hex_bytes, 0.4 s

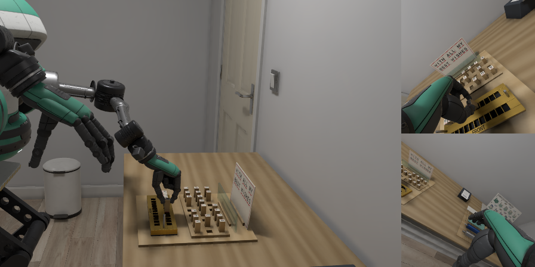R -206 240 682, 0 100 0, 99 0 11, 96, tips 15 -12 123, 21 106 124, 4 106 125, -13 107 122, -28 104 102. L -74 508 1152, 2 100 0, -98 2 -20, 2, tips 15 -35 124, 16 -59 125, 6 -45 62, -10 -43 56, -22 -42 51. Base. Camera 579, 1 26 97, 100 -4 0

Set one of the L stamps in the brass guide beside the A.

80080080080080080000080080080080080080080080080080080080080080080080180585E8488027FFFFF800800800800800800800800800800800800800800800800800800
